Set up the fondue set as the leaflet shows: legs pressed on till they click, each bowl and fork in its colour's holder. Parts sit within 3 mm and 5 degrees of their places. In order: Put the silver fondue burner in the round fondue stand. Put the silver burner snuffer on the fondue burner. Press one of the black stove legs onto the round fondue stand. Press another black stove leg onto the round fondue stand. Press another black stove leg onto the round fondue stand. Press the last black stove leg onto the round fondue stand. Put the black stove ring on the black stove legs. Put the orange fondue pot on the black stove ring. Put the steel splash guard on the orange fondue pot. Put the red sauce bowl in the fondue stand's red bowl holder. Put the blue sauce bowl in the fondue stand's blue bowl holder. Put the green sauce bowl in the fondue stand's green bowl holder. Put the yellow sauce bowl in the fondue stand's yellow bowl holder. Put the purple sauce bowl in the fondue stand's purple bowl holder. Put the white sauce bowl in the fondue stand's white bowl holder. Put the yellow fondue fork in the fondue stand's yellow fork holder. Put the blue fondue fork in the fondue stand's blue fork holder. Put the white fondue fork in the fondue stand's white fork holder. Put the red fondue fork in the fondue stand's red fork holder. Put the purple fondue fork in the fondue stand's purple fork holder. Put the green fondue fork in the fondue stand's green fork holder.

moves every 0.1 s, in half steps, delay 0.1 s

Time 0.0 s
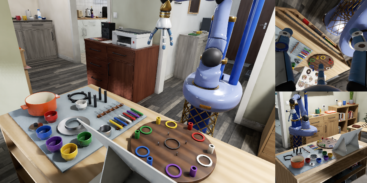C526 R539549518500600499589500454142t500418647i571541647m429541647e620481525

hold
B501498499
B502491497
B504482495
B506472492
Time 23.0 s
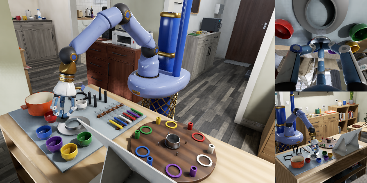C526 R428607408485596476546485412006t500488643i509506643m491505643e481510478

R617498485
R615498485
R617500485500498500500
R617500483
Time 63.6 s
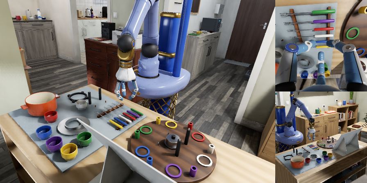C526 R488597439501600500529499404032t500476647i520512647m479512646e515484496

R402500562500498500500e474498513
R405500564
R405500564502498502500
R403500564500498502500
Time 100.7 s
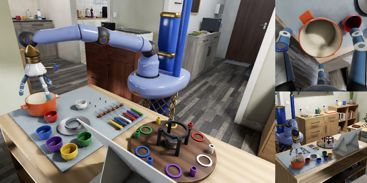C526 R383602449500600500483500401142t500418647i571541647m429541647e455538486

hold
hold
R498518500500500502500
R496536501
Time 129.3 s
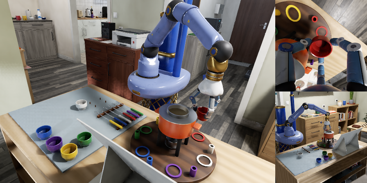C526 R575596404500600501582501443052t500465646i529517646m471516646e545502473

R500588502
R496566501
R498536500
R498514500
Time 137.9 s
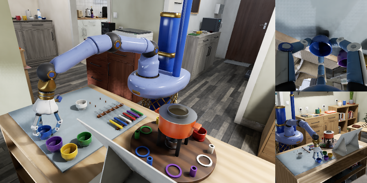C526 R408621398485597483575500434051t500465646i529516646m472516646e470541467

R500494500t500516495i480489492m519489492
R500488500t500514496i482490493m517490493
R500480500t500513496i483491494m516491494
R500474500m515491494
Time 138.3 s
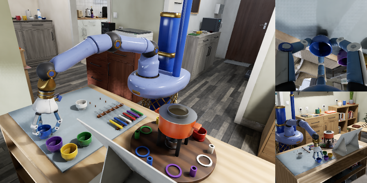C526 R408619398485597483575500434051t500465646i529516646m472516646e471540467

R500468500t500512497i484492495m515491495
R500466500m514492495
R500478500i485492495
Rt500511497
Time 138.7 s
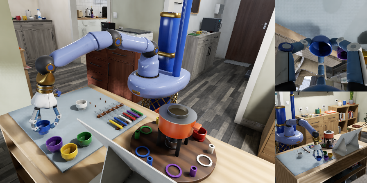C526 R408613398485597483575500434051t500465646i529517646m472516646e471538468

hold
R500498500i486492495m513492495
R504496501500498500500
R524492508500492500500
R548488515500486500500i486493495
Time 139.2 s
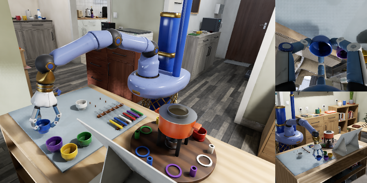C526 R409613398485597483576500435051t500465646i529517646m472516646e471537468

R576486524500480500500e545406513
R598492532502476500500
R609496534502474500500
R613498533502472498500
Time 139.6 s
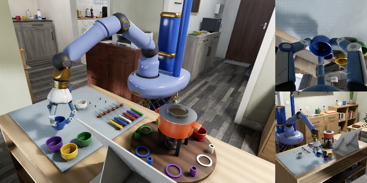C526 R425611403487597481585501447051t500465646i529517646m472516646e479519471

R615498526504472497500
R613498516504472499500
R615498504504472499500
R615500494502472498500
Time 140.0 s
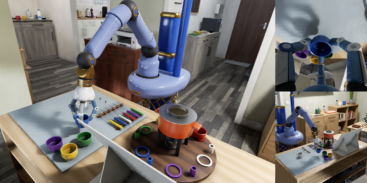C526 R452611407491598480594501467051t500465646i529517646m472516646e491504477

R613500482502472498500
R603500474502474500500
R565498479502482500500
hold
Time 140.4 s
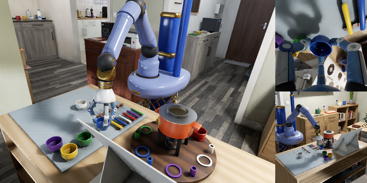C526 R471611403495598479599502483051t500465646i529517646m472516646e497501476

R502500500
hold
hold
hold
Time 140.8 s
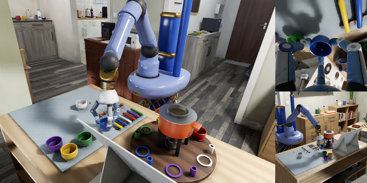C526 R472611403496598480599501485051t500465646i529517646m472516646e498501476

B500503500
B500513500
B501526500
B501535501
B501537501
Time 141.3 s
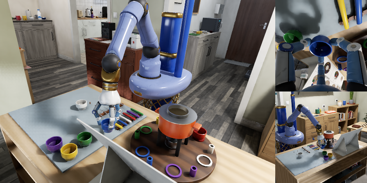C526 R476611400496598479599501484051t500465646i529517646m472516646e502501473

B501533500
B501524500
Ri487492495m513493496
hold
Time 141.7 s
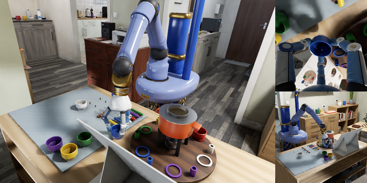C526 R487611390496598480599501485051t500465646i529517646m472516646e513501463

hold
hold
hold
hold
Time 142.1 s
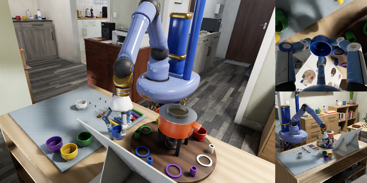C526 R487611391496598480599501485051t500465646i529517646m472516646e513501464

R541500480500490500500
R584500459502478500500
R604498449502472500500
R597500452500474500500
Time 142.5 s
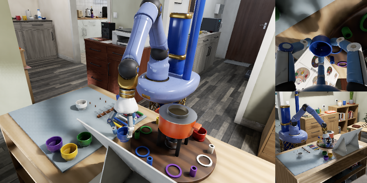C526 R495611387497598480600501492051t500465646i529516646m472516646e516502461

R573508465500482500500
R548516476500488500500
R522512489
R507506496
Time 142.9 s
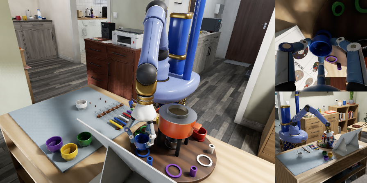C526 R511613379500598481600501506051t500465646i529516646m472516646e521505457

hold
hold
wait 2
R496508501
R495518503
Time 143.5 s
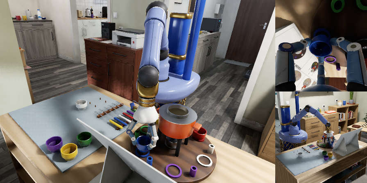C526 R512614378500598480600501507051t500465646i529516646m472516646e521506456

R496520503
R500516502
R500514500
R500510500
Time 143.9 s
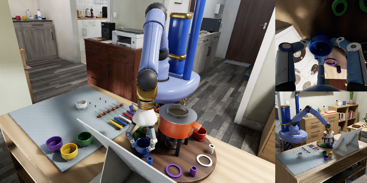C526 R511618379500598480600501507051t500465646i529516646m472516646e520507455

R500506500
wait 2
R500500500t500505498i493496498m506496498
R498498500t500501500i500500501m501500500
Rt500499500i501500500m499501500
Rt500499500i501501500m499501500
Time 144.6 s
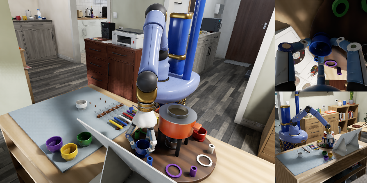C526 R511619379500598480600501507054t500464646i530517647m471517646e520508454

Rt500498500i502501499m498501500
Rt500497500i502501500m498501500
Rt500494500i506503500m494503500
Rt500495500
R502498500
hold
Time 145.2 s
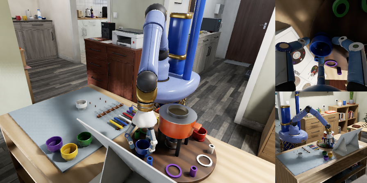C526 R511619379500598480600501507066t500458646i536520646m465520646e520508454

R502500500
hold
hold
hold
R498474500
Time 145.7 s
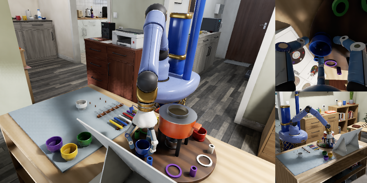C526 R511619379500598480600501507068t500458646i537521646m464521646e520508454

R492450502502502500500t500497500i503502500m497502500
R461444508504508497500
R425458513505516495500
R400478518505520495500e460502512
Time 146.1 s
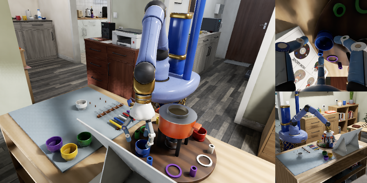C526 R504609380501598482600499501074t500455646i539522646m462522646e517505458

R392492519505520495500e456512505
R390500520505520493500e452520503
R388500520505520493500
R386500523505520495500
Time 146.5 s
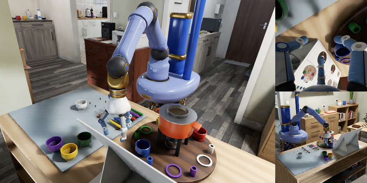C526 R484608384503599485599495488074t500455646i539523646m461523646e510507459

R388500522505520495500
R392500521505520495500
R398502520505518495500
R422510516504514497500
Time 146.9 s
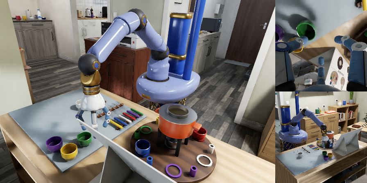C526 R461608389505599488596492474074t500455646i540523646m461523646e499514459

R449518510502510500500
R476514505
hold
hold
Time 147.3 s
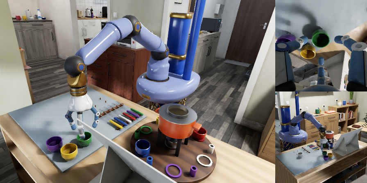C526 R452611390505599490594492468074t500455646i540523646m461523646e492521459

R502498498500500500500
hold
R500500500
R500504502
R500526502
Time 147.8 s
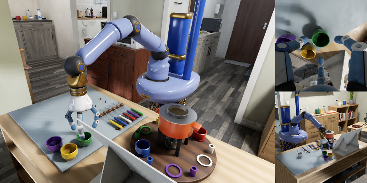C526 R452611390505599490594492468074t500455646i540523646m461523646e492521459

R502548500498500500500
R502548500
R500532500t500502501i498499501m502499501
R500518502t500505501i496498501m504498501
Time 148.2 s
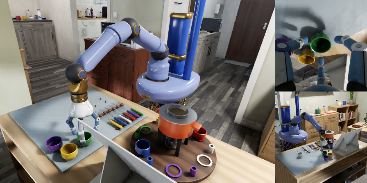C526 R452618390505599489594491468074t500455646i540523646m461523646e491524458

R500512502t500505500i496498500
R500506500t500502500m503498500
Rt500508499i490494498m510494498
R500500500t500501500i499499500m501499500
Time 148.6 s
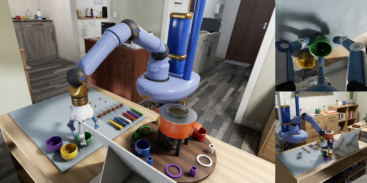C526 R452621390505599489594492468066t500460647i536521646m465520647e491525457

Rt500502500i499499500m502499500
Rt500504501i497499501m502499501
Rt500509498i489494498m511494497
Rt500502500i499500500m502499500
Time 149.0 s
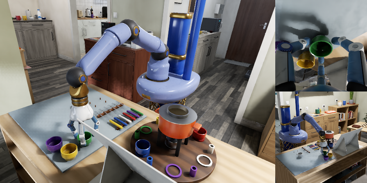C526 R452621390505599489594492468056t500464647i532518646m469518647e491525457

Rt500504499i496498499m505497499
Rt500512497i487492496m514492496
Rt500519494i478487491m522487491
R500494500t500516495i481489493m519489493
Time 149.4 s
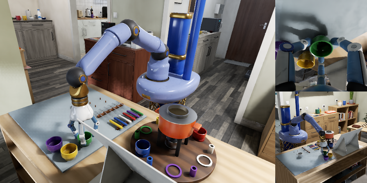C526 R452621390505599489594492468053t500466647i530517646m471517647e491525457

R500488500t500513496i485491495m515491494
R500480500t500510497i488493496m512492496
R500474500t500509498i490494497m510494497
R500468500t500508498i491495497m509494497
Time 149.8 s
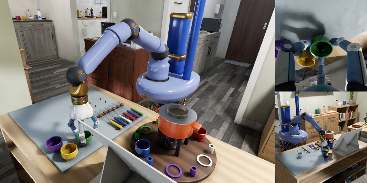C526 R452619390505599489594492468051t500467647i529517646m471517646e491524458

R500466500t500507498i492495498m509495497
R500478500t500507498i493495498m508496498
Rt500506498i493496498
R500498500m507496498
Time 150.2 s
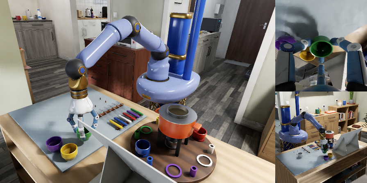C526 R452613390505599489594492468052t500466647i530517646m471517647e492521459

Ri493496498
R500496502t500507498m508495497
R509480504i492495497
R524460508i491495497m509494497
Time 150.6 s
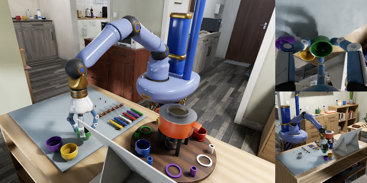C526 R452613390505599489594492468052t500466646i530517646m471517646e492521459

R552454516t500508498
R576462526i490494497m510494497
R592476533502500500500t500509498
R601486535
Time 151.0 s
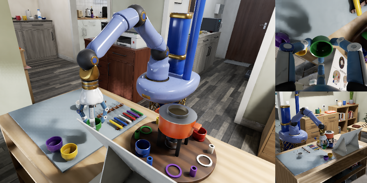C526 R464605394505599488594492468052t500466647i530517646m471517646e498510463

R603492535e558446523
R603496535e557452521
R601498535t500508497i491494497m509495497
R601498535504500499500
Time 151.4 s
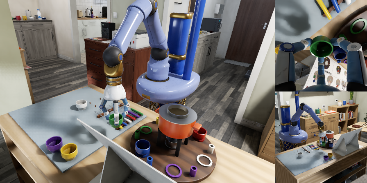C526 R488604402505599488594492468052t500466647i530517646m471517646e512496470

R601500535t500507498i492495498
R601504535t500508498i491494497
R594516534t500509498i489493497m511494497
R583528530
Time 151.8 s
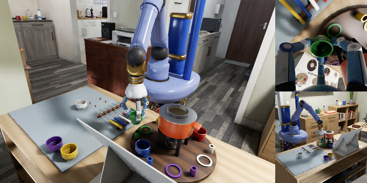C526 R506605409505599489594492468052t500466646i530517646m471517646e520491474

R555542520
R526546509
R507530503
Rt500508498i491494497m510494497
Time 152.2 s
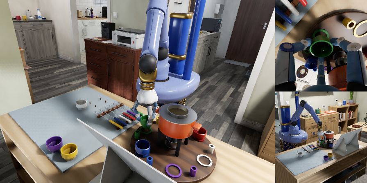C526 R516613412505599490594492468052t500466647i530517646m471517646e524491472

hold
R500500500m509495497
R500502500t500507498i491495497
R500512500
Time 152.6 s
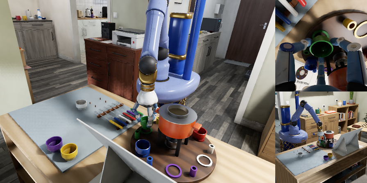C526 R516614412505599490594492468052t500466647i530517646m471517646e523491472

R500524498502500500500
R500524498
R498518500
R498512502
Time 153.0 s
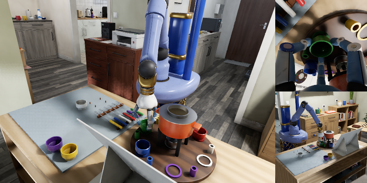C526 R516618412505599491594492468052t500466647i530517646m471517646e523494469

R500510500
hold
R500502500
Rt500509498i490494497m510494497
Ri489493497
Rt500507498i492495498m508495498
Rt500502499i497498499m503498499
R500500500t500499500i501500500m499500500
Rt500499500i501501500m499501500
Rt500498500i502501500m498501500
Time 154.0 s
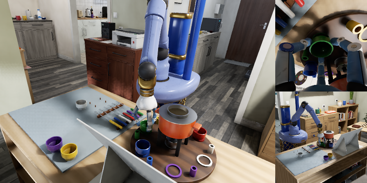C526 R516619412505599491594492468055t500465647i531518646m470518646e522494468

Rt500498500i502501500m498501500
Rt500494500i505503500m495503500
Rt500494500m495503500
hold
R500494500
R500474498
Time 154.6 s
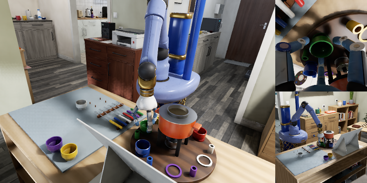C526 R516620412505599491594492468067t500458646i536521646m465521646e522494468

R493452495498504500500t500497500i503502500m497501500
R466448482498518502500m496502500
R434458466498530502500t500497500
R415476452496536503500
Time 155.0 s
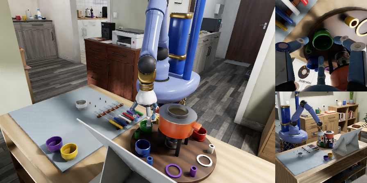C526 R513612411504599490592492463071t500456646i538522646m463522646e523491472

R406490447495538503500e484526471
R404500448495540503500
R404502446495540505500
R402502448495538505500
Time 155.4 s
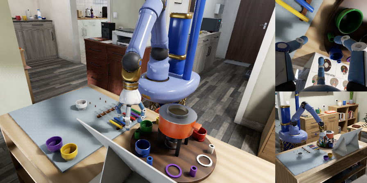C526 R494608400499599487579492440074t500455646i539522646m461523646e519496467

R404500448495538505500
R402500446495540503500
R404502446495540503500
R402502446495540505500
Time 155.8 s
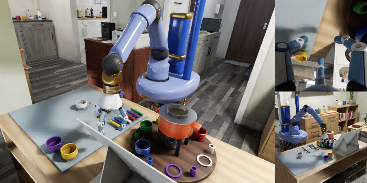C526 R474608389493599485560492420075t500455646i539522646m461523646e513506459

R402502446493538505500
R404502446493538505500
R407504451495536503500
R431512463495528503500
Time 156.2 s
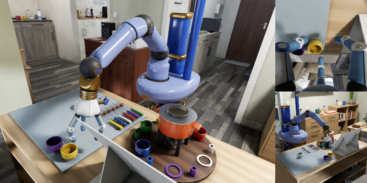C526 R454608378487598485536491407075t500455646i539522646m461523646e506521451

R457518476495518503500
R481514487496508503500
hold
R498500498
